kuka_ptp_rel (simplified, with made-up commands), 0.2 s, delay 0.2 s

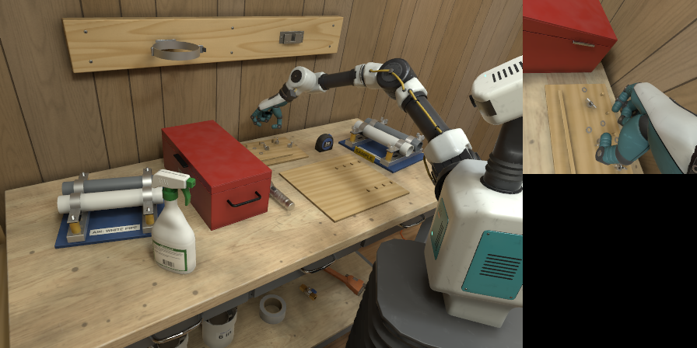R joints -38 130 61 -11 37 137, 600 -504 123, -1 0 -100, 100 5 -1, 23, tips 17 21 107, 16 74 108, 6 44 74, -9 40 66, -21 39 60. Torso joints 269. Base. Camera 339 651 666, 19 -83 -53, -96 -27 8

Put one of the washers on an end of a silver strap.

PTP_REL {A1 -3.00, A2 0.29, A3 -0.18, A4 4.50, A5 -1.67, A6 -3.59}
GRIP(18.2)
SET_index({index_x 0.4, index_y -1.1, index_z -0.2})
